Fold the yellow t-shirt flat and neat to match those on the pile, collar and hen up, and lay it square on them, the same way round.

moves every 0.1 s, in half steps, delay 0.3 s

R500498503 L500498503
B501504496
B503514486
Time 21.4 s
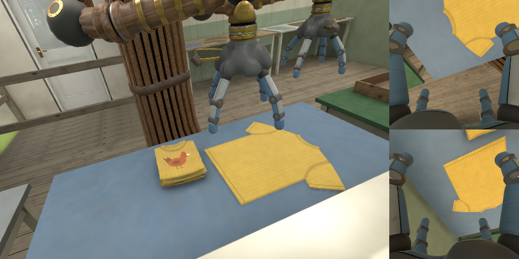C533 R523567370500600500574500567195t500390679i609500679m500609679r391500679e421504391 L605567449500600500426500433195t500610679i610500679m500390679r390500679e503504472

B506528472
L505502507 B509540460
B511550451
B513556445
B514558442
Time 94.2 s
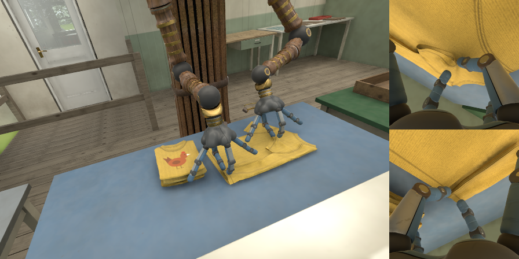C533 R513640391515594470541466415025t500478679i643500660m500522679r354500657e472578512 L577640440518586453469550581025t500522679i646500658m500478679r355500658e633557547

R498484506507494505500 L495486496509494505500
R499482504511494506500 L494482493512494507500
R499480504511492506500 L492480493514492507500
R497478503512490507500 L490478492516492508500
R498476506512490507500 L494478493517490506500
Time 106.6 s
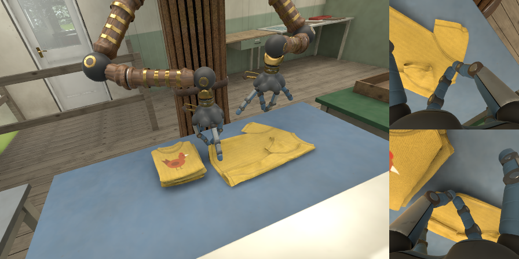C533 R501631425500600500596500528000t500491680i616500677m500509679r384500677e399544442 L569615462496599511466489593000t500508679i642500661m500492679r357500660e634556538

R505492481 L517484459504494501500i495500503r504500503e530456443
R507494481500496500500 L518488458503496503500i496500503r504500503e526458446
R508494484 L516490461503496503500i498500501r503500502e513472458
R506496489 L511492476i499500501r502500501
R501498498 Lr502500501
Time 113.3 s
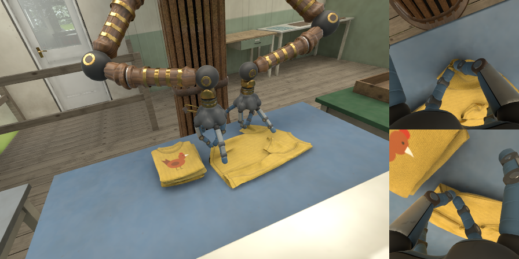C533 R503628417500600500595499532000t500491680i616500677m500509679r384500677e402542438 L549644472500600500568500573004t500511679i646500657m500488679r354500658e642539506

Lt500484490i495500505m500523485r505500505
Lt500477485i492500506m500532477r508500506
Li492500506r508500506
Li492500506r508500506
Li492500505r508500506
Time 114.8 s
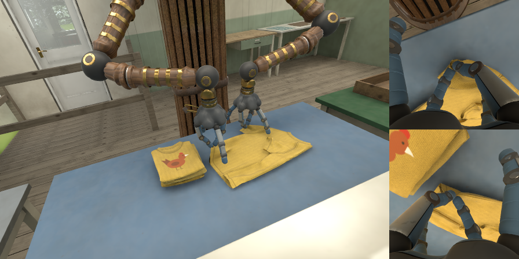C533 R503628417500600500595500532000t500491680i616500677m500509679r384500677e402542438 L549644472500600500568500573000t500508679i619500675m500490679r381500676e642539506

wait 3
L502500501
L504494501
L504488501500502500500
L504480501500504500500
L504478501
L504480501500502500500
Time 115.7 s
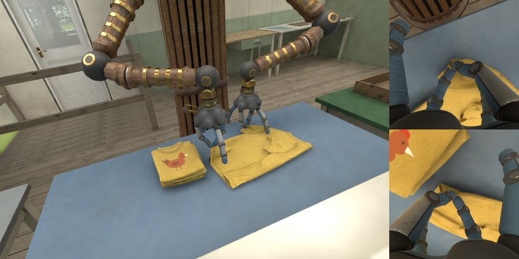C533 R503628417500600500595499532000t500491680i616500677m500509679r384500677e402542438 L550643472500600500568500573000t500508680i616500677m500490680r385500677e642538506

L504482501500502500500
L503484503
L501492503
hold
hold
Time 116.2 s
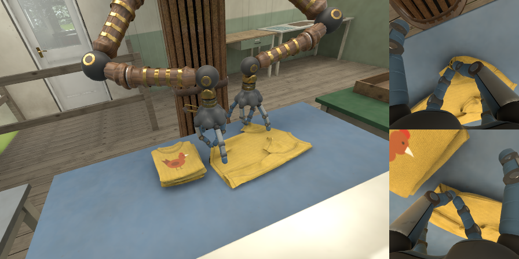C533 R503628417500600500595500532000t500491680i616500677m500509679r384500677e402542438 L551638472500600500570500571000t500508680i616500677m500490680r385500677e645536505

hold
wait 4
L506482500500506500500
R499500502500498500500 L512468496500508500500
R500500500 L514462492500508500500
L514464490500510500500
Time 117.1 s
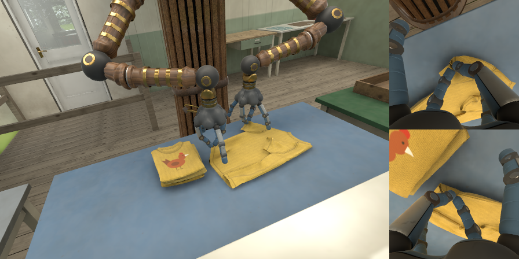C533 R503628417500600500595500532000t500491680i616500677m500509679r384500677e402542438 L551637472500600500570500571000t500508680i616500677m500490680r385500677e645535505

L515466488500510500500
L516468487500508500500
R502498501500498500500 L515466482500510500500
L516466480500510500500
R500500500 L517466478500510500500
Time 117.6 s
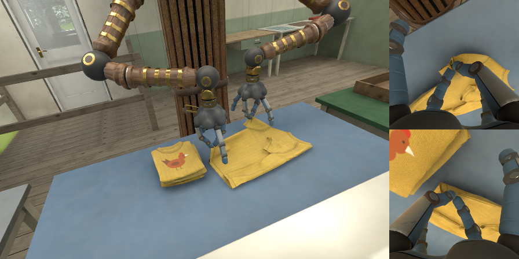C533 R503628416500600500594499533000t500491680i616500677m500509679r384500677e402542437 L555628469500600500576500565000t500508680i616500677m500490680r385500677e649528503

R500500500 L518468475500510500500
R500500500498498499500 L520470473500510500500e512460479
R501498498 L519472471500510500500
R501498498500498500500 L519476471498510499500
R501500498500496500500 L519480471498510499500
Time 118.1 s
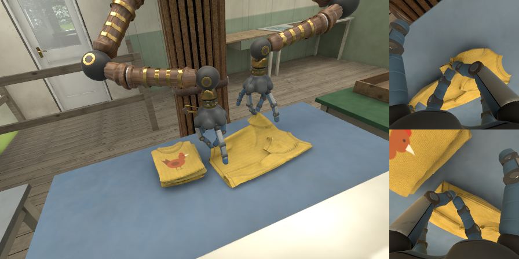C533 R503628416500600500594499534000t500491680i616500677m500509679r384500677e402541437 L560618462499600500582500557000t500508680i616500677m499490680r385500677e653518498

R501500496 L520484469500510500500
R501498496500498500500 L518486468500510500500
R501498496500496500500 L519488466500510500500
R500498494 L519488466500510500500
R500498494500498500500 L521490465498510499500
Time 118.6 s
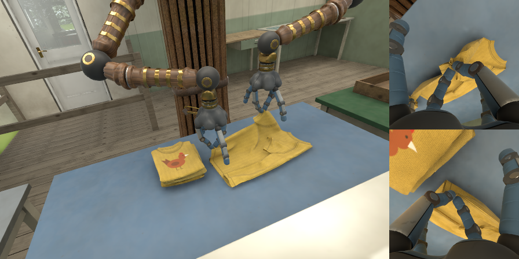C533 R503628415501600500593499536000t500491680i616500677m500509679r384500677e402541436 L565612453500600500588500548000t500508680i616500677m499490680r385500677e656510494

R502500494500498500500 L518494468498510499500
R501500498 L511498481500506500500
hold
L499498502
L499498502
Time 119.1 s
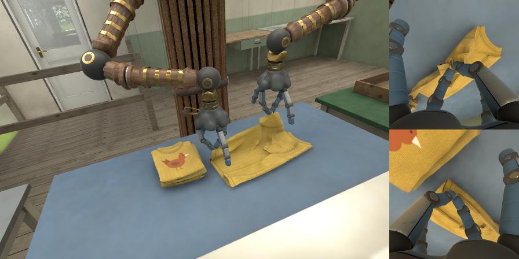C533 R504628413501600500592499539000t500491680i616500677m500509679r384500677e403540435 L570610444500600500592500540000t500508680i616500677m499490680r385500677e656505492

hold
hold
hold
hold
hold
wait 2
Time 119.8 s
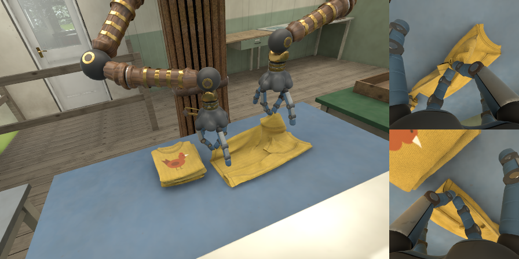C533 R504628413501600500592499539000t500491680i616500677m500509679r384500677e403540435 L570610444500600500592500540000t500508680i616500677m499490680r385500677e656505491

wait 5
R501502496 L503506499500504500500
R503504492 L504514495500506500500
R503504492 L505518491500506500500
R505504493 L506516489500506500500
R505506493 L506516489498506499500
R503506492 L506516489498506499500
R503506492 L507518488500506500500
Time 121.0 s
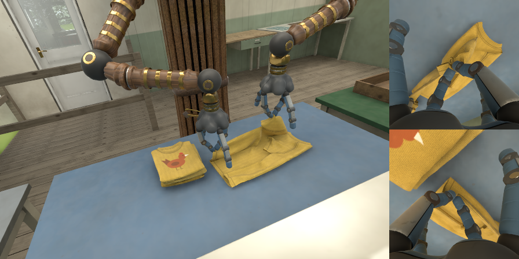C533 R505630411501600500592499539000t500491680i616500677m500509679r384500677e404540434 L572614441500600500594500535000t500508680i616500677m499490680r385500677e655505491

R503506492 L507518486500506500500
R503506492498498499500 L508518484500508500500e492496486
R503506492 L509516482500508500500
R503508492 L510516480498508499500
R503508492 L511518481497508501500
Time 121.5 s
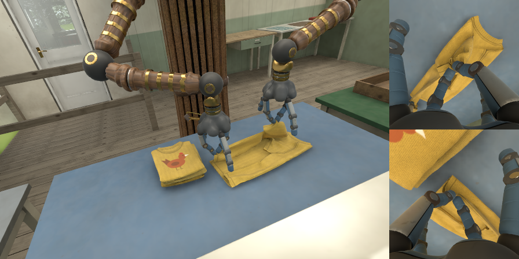C533 R506632408501600500592499539000t500491680i616500677m500509679r384500677e406541433 L574619437500600500596500529000t500508680i616500677m499490680r385500677e654506488

R503506492500498500500 L512518479500508500500
R505506493 L512518479500506500500
R504508495 L510518480500506500500
R502508494 L509518482500508500500
R502508494502498501500 L509518482500508500500
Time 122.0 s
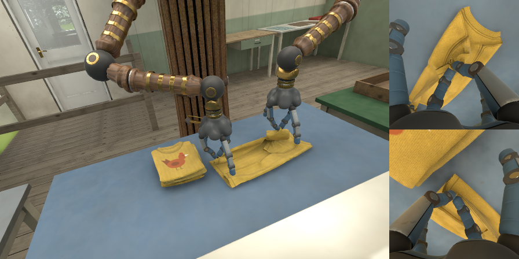C533 R506634406501600500592499540000t500491680i616500677m500509679r384500677e407541433 L576624431500600500597500522000t500508680i616500677m499490680r385500677e652506486

R501506496504498501500 L510520485501508503500
R501506496504500501500 L510520485503508503500
R502508494503500503500 L510520485504508501500
R504508495504498501500 L507520486504510501500
R501508496504498501500 L507520486504510501500
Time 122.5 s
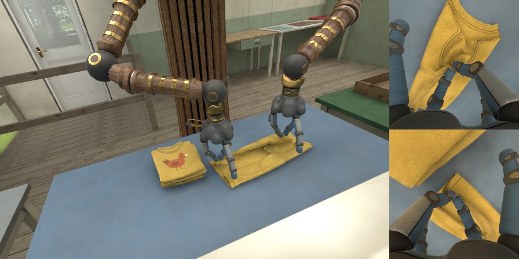C533 R507637404500600502591499541000t500491680i616500677m500509679r384500677e410541431 L579630426498600502599501515000t500508680i616500677m499490680r385500677e649508484

R501508498 L507522486502508501500
R501506498504500501500 L506520489502508501500e484508486
R501502498 L504512495e490502488
R500500500
hold
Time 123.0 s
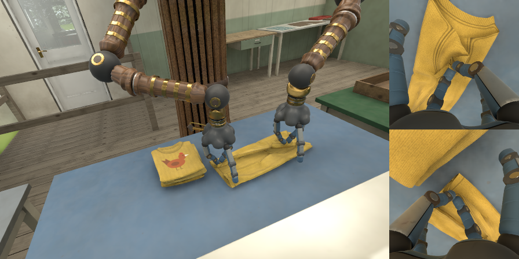C533 R508639402498600506591499542000t500491680i616500677m500509679r384500677e413542430 L581637422498600506600502506000t500508680i616500677m499490680r385500677e645511480

hold
hold
hold
hold
hold
hold
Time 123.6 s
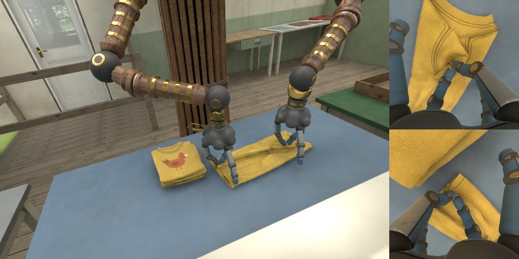C533 R508640402498600507591499542000t500491680i616500677m500509679r384500677e413542429 L581637421498600506600502506000t500508680i616500677m499490680r385500677e645510480

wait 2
R498492506498500499500 L497484509498496499500
R497486509494500498500 L494468517496490499500
R497484509494500498500 L492464523494488498500
R496486511494502498500 L491466524494490498500
R498488512494502498500 L489470524496490499500
R498488512496502499500 L490474522496488499500
R497488509 L489478524496490499500
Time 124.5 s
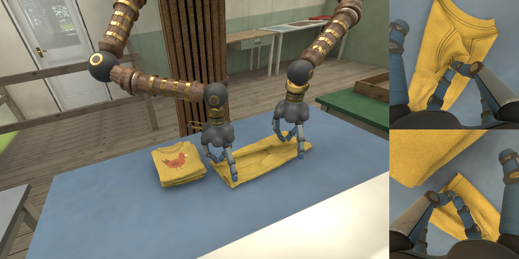C533 R507637403499600504591499542000t500491680i616500677m500509679r384500677e411541430 L580632424498600503599501511000t500508680i616500677m499490680r385500677e648508482

R497488509498500499500 L488478527498490499500
R496488511 L486478531500490500500e505494504
R493488512500502500500 L484480530500490500500
R493490512 L484482530500492500500
R495490513 L486484533502492501500
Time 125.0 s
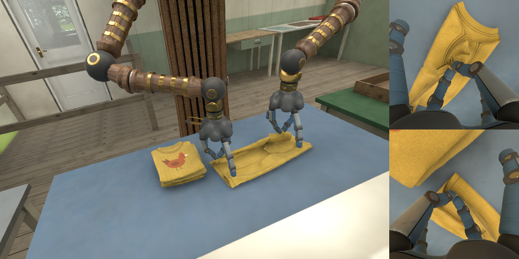C533 R507634406501600500591499541000t500491680i616500677m500509679r384500677e408541432 L578625430499600500598501521000t500508680i616500677m499490680r385500677e652507486

R495490513499502502500 L486488533502490501500
R495492513 L484492532501490498500
R495494513 L483496534501492498500
R495494513 L484498532500492500500
R495496513 L486502531500492500500
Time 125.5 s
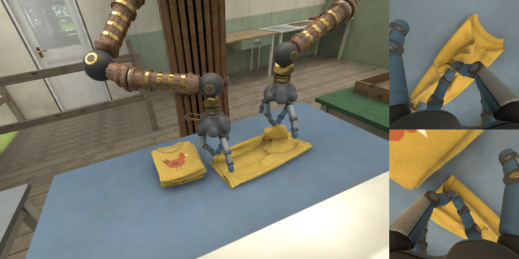C533 R505632409500600500592500539000t500491680i616500677m500509679r384500677e406541433 L573620438499600500595501530000t500508679i616500677m499490680r385500677e654507489

R495496513 L484504532500492500500
R494496515 L484506532500492500500
R494496515 L484508532502492501500
R497498514 L484512532500492500500e495516507
R495498513 L484514530500492500500
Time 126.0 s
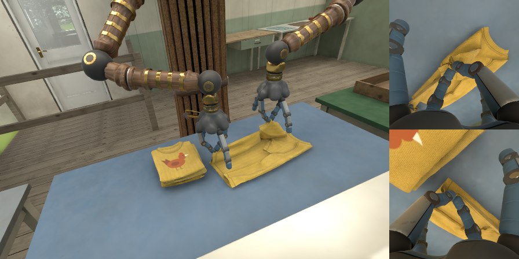C533 R504631412500600500592500539000t500491680i616500677m500509679r384500677e404541435 L569621447500600500593500538000t500508679i616500677m499490680r385500677e654511492

R497498509 L491508518
L497502508
hold
hold
hold
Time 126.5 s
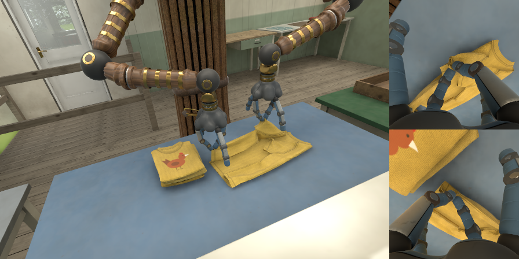C533 R503630415500600500592500539000t500491680i616500677m500509679r384500677e402541436 L565624454500600500590500544000t500508679i616500677m499490680r385500677e653515495

hold
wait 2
R500500506 L496502511500496500500
R498500510 L491504518500492500500
R498500510500502500500 L488506521498490499500
R498498510 L486506520500490500500
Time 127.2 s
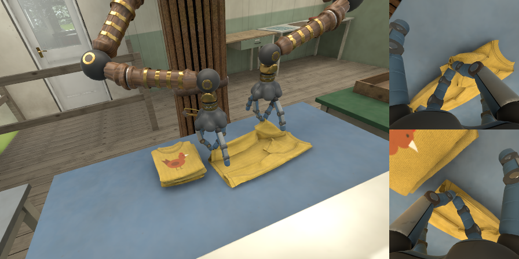C533 R503630415500600500592500539000t500491680i616500677m500509679r384500677e403541436 L565624454500600500590500544000t500508679i616500677m499490680r385500677e653516495

R498500510 L486506520500492500500
R497500509 L489506519500492500500
R497500509498502499500 L486508520500490500500
R498500512 L486508520500492500500
R498502512500502500500 L489508519500492500500
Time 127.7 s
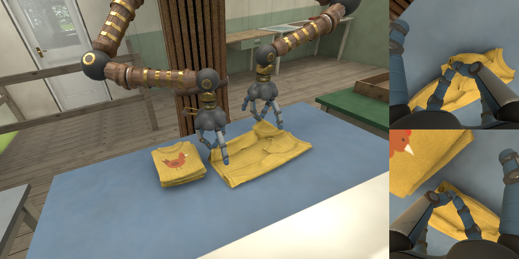C533 R502631417500600500592500538000t500491680i616500677m500509679r384500677e402541437 L562626459500600500586500552000t500508679i616500677m499490680r385500677e652521498

R496504511 L489510519500492500500
R496504511500504500500 L489512517500492500500
R498504512 L489512517500492500500
R498504512500502500500 L487514519500492500500
R498504512500502500500 L487514517500494500500
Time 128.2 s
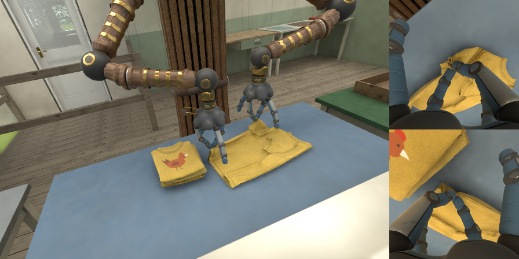C533 R501631420500600500593500536000t500491680i616500677m500509679r384500677e400542439 L559628464500600500581500559000t500508679i616500677m499490680r385500677e650526501

L494508511500496500500
R499500504
hold
R499498502
hold
